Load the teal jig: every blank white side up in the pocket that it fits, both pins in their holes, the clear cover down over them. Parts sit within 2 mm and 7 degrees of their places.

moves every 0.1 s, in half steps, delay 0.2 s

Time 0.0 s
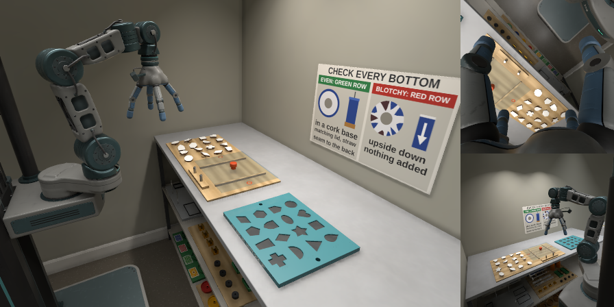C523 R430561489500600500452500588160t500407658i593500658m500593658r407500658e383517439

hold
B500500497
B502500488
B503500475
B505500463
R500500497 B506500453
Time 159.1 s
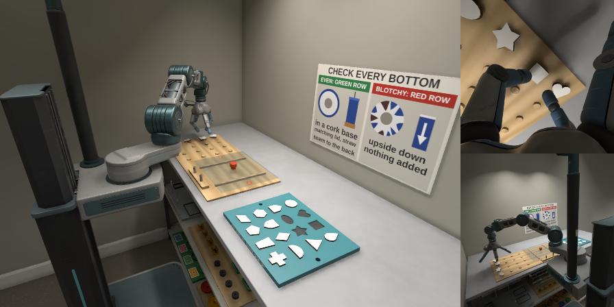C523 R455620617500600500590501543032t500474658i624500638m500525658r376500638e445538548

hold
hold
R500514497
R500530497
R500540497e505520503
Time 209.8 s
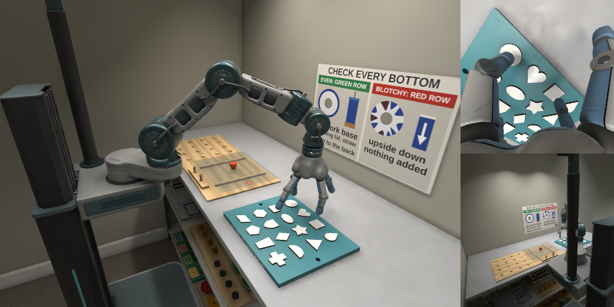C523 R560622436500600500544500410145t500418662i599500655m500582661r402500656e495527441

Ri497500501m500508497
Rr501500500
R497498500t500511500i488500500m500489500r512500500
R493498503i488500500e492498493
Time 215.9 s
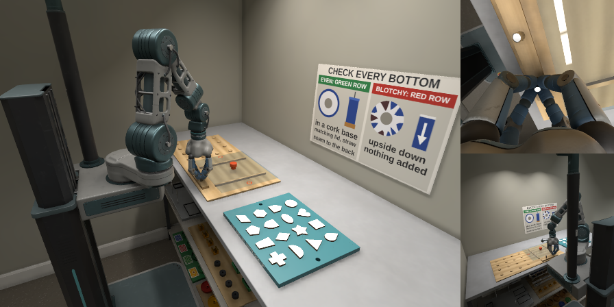C523 R467626490500600500580500440006t500488658i513500657m500513658r487500657e445506447

R500482500
hold
hold
hold
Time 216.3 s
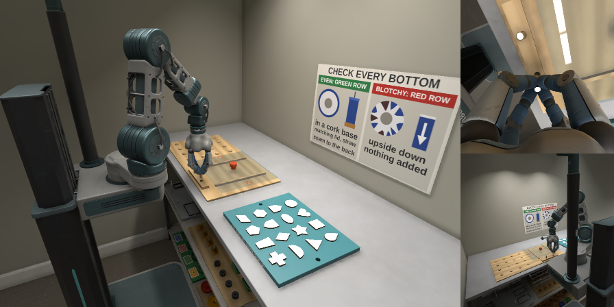C523 R467621489500600500580500440006t500488658i513500657m500513658r487500657e443506444

R500490500
R506476495
R524462478
R547456453
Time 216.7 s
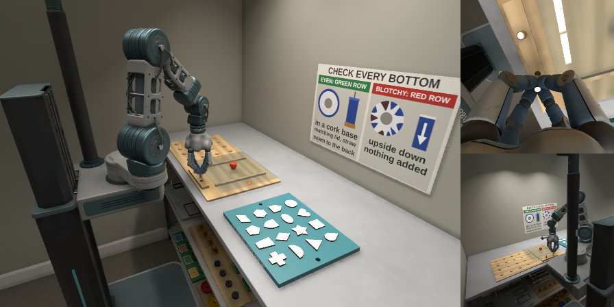C523 R468619489500600500580500440006t500488658i513500657m500513658r487500657e442506442

R574464423
R596478403
R608490388
R610496381
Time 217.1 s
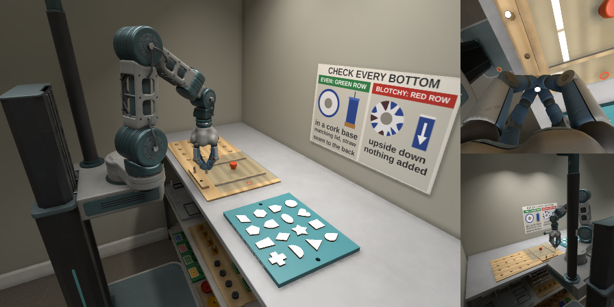C523 R482612475500600501580501440006t500488658i513500657m500513658r487500657e439505434

R608500375
R605502375
R602504372e558524474
R601504370e563530467
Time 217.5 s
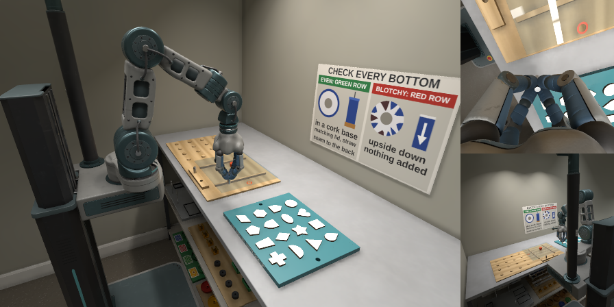C523 R505611449499600501580501440006t500488658i513500657m500513658r487500657e447507431

R600506369e571536464
R601510373e578542460
R601518373e583550457
R601522373e586560454
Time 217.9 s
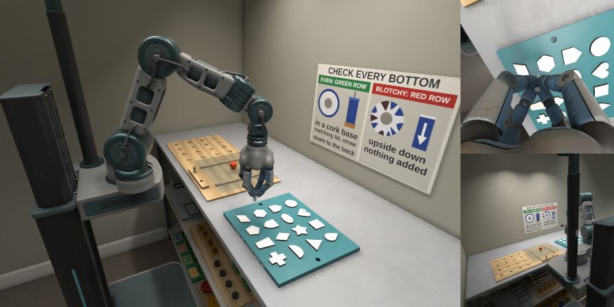C523 R526612422499600501580502440006t500488658i513500657m500513658r487500657e462514423

R600530379e589572454
R596534387e589584454
R583536405
R567536426
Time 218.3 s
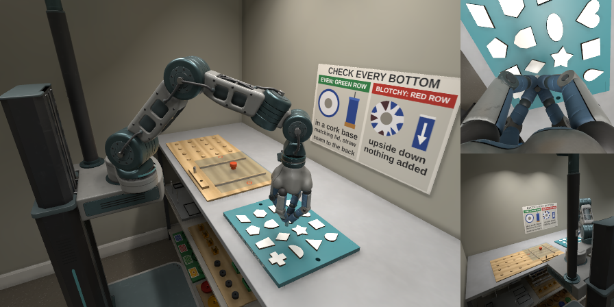C523 R544617399499600501580502440006t500488658i513500657m500513658r487500657e481529413

R545528457
R527518479
R513508494
R506504501
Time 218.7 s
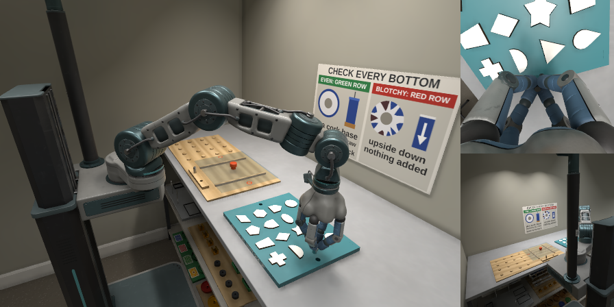C523 R556623385499600501580501440006t500488658i513500657m500513658r487500657e491542409

hold
hold
hold
hold
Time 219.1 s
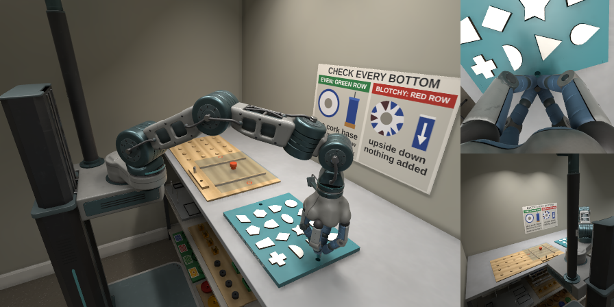C523 R557624384500600500580500440006t500488658i513500657m500513658r487500657e491542409

Ri484500491
R501500502
hold
R501498502
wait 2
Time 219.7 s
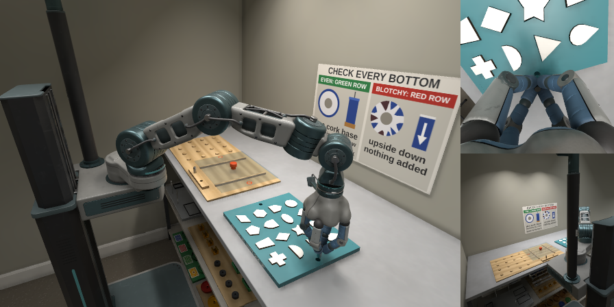C523 R557624385500600500580500440006t500488658i513500657m500513658r487500657e491542409

R500500500
R500504500
R498510501
R498514501
R500514500
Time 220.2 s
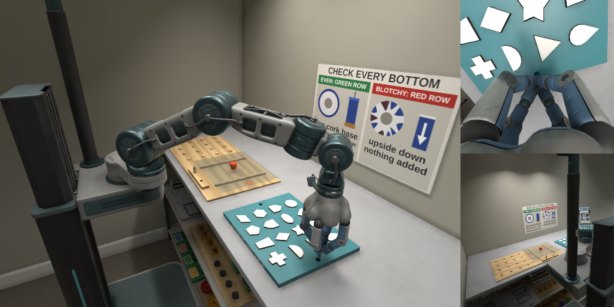C523 R557625385500600500580500440006t500488658i513500657m500513658r487500657e491543409

R500512500
R500512500
R498510501
hold
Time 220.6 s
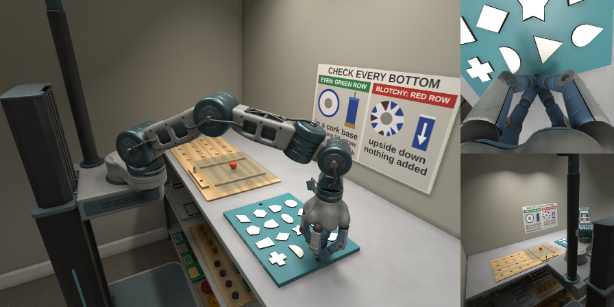C523 R557628385500600500580500440006t500488658i513500657m500513658r487500657e492543409

hold
hold
hold
R500504500
R500506500
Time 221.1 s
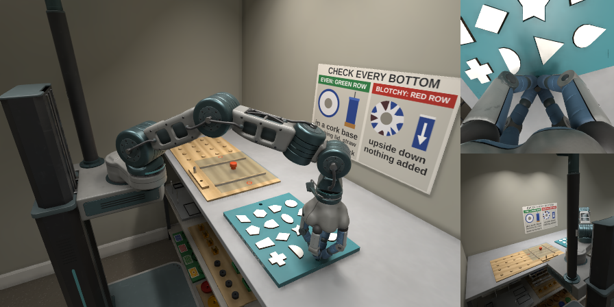C523 R557628385500600500580500440006t500488658i513500657m500513658r487500657e492544409

R500508500
R500506500t500510495i488500493m500484491r514500492
Rt500503499i496500498m500494498r505500498
Rt500499500i501500500m500501500r499500500
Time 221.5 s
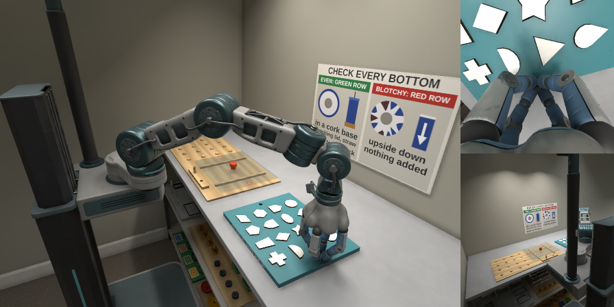C523 R557630385500600500580500440006t500488658i513500657m500513658r487500657e492544409

Rt500497500i503500500m500503500r497500500
Rt500495500i505500500m500505500r495500500
Rt500490499i509500500m500509499r491500500
Rt500492499i507500500m500506499r494500500
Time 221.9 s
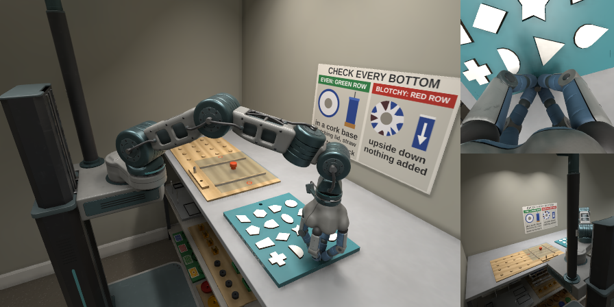C523 R557630385500600500580500440014t500484658i517500657m500517659r483500657e492544409

Rt500496499i503500500
R501498502
R501490502t500501500
R498476501
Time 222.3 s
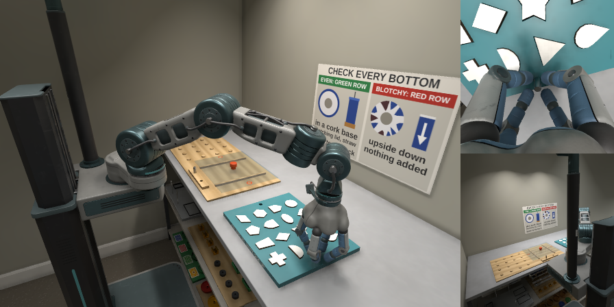C523 R557630385500600500580500440025t500478657i522500657m500522658r478500657e492544409

R492450509500498500500m500499500
R482432522t500498500i502500500m500501500r498500500
R457434558500496500500e446430523
R429450590500494500500
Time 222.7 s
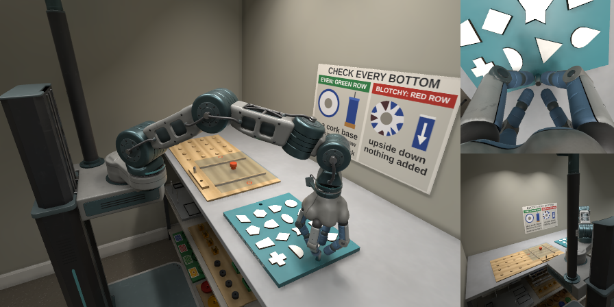C523 R555621387500600500581500441025t500478657i521500657m500522658r478500657e489538410

R411468612500492500500m500501500
R408484622501492502500
R411494625501490502500
R412498627501490502500
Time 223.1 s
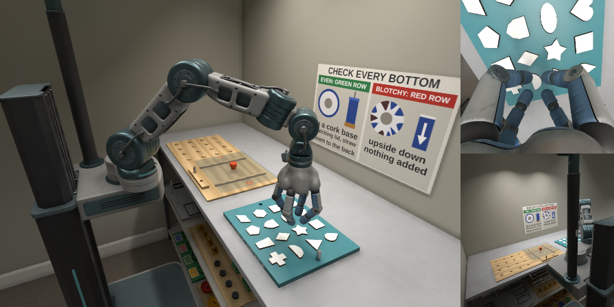C523 R536613412501600500584499446028t500477657i523500657m500523658r477500657e472521419

R412498630501490502500e436464541
R416500632502490503500e442470539
R416502632502490503500e449474538
R417502633501490502500e455480536
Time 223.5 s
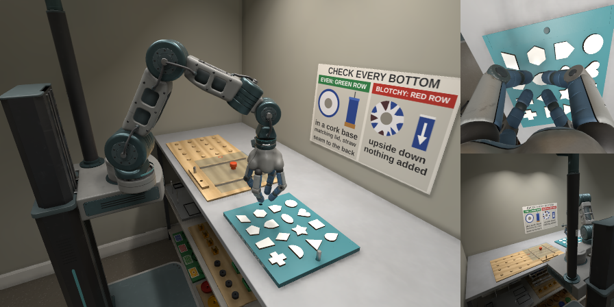C523 R518613438501600500588499452028t500476657i523500657m500523658r477500657e458511428

R414502630501490502500e459484532
R411504625501490502500e465486530
R407506623501490502500e471490528
R401506620501490502500
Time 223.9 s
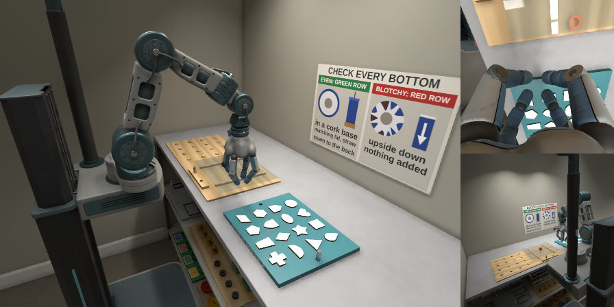C523 R502613462501600500591499458028t500476657i523500657m500523658r477500657e448507435

R396508614501490502500
R394510611501490502500
R394512608501490502500
R396514601501490502500
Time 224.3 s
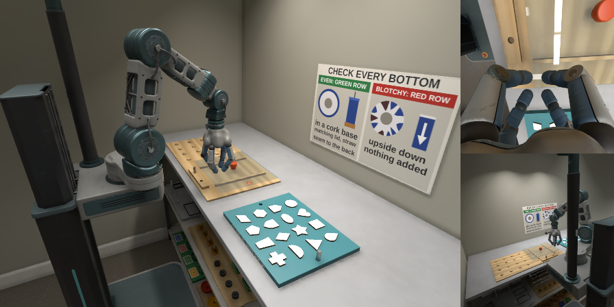C523 R480615486501600499593499464028t500476657i523500657m500523658r477500657e444506441

R412514586501490502500
R431514568501492502500
R455510546
R476508527501498502500
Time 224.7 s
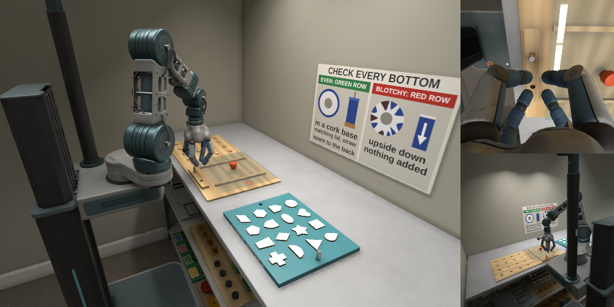C523 R461618504501600499596499470028t500476657i523500657m500523658r477500657e445506451

R490504510
hold
hold
hold
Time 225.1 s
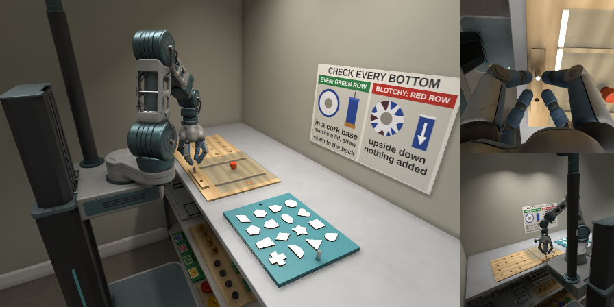C523 R458619507500600500596500471028t500476657i523500657m500523658r477500657e445507454

R501500502
R501502502
R501514502
R502526499
R502532499
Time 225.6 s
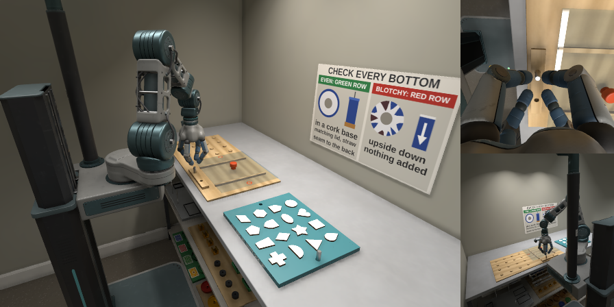C523 R458619508500600500596500471028t500476657i523500657m500523658r477500657e445507455

R502532499e502514519
R500526500
R500518500
R501510502
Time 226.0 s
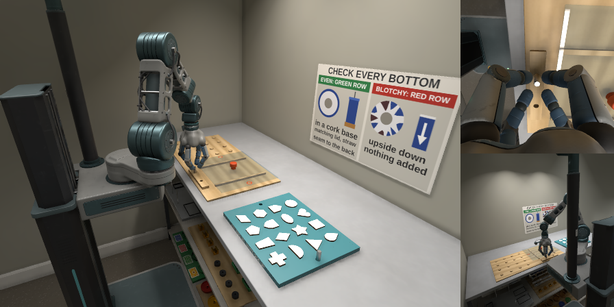C523 R458627507500600500596500471028t500476657i523500657m500523658r477500657e446509459

R500506500
hold
hold
hold
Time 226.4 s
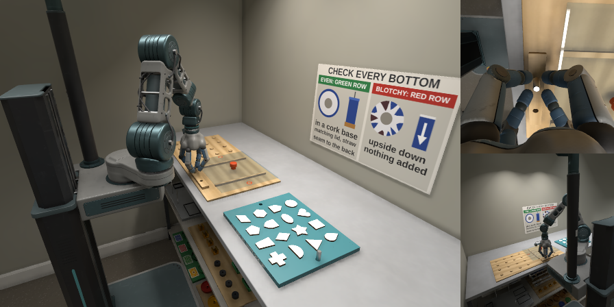C523 R458628508500600500596500471028t500476657i523500657m500523658r477500657e446510460

Rt500504500i496500500m500495500r505500500
hold
Rt500504500i496500500m500495500r505500500
Rt500504500i496500500m500494500r505500500
Rt500504500i496500500m500495500r505500500
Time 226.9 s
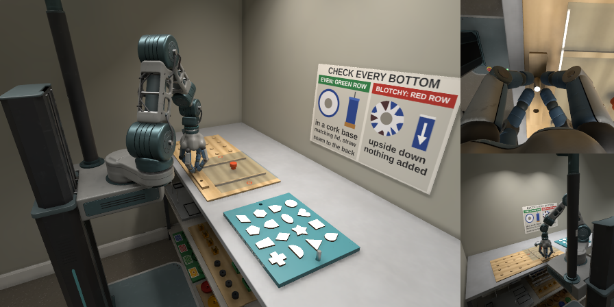C523 R458628507500600500596500471019t500481657i519500657m500519658r481500657e446510460

Rt500504500i496500500m500494500r505500500
Rt500504500i496500500m500494500r505500500
Rt500504500i495500500m500494500r505500500
Rt500499500m500499499r501500500
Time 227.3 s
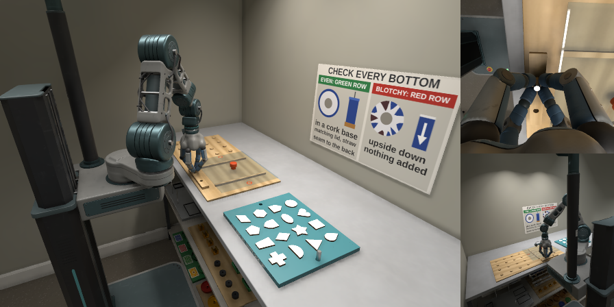C523 R458628507500600500596500471009t500485657i515500657m500513658r486500658e446510460

Rt500502499i497500498m500494497r505500498
Rt500507496i490500494m500487493r512500493
Rt500511494i485500491m500482490r517500490
R500494500t500508496i488500494m500486493r513500493
